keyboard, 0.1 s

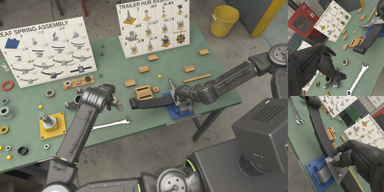R 194 873 463, -1 100 0, -68 0 74, 0, tips 2 29 105, 22 46 106, 6 37 61, -8 35 54, -18 34 49. L -111 755 396, 0 100 0, -14 0 -99, 45, tips 13 0 104, 13 -79 106, 6 -37 62, -8 -34 55, -18 -33 50. Base. Camera 988, 3 88 48, 100 -3 0

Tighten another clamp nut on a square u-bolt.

R> thumb 1 -1 0 index -1 1 0 middle 0 0 1 L> x1
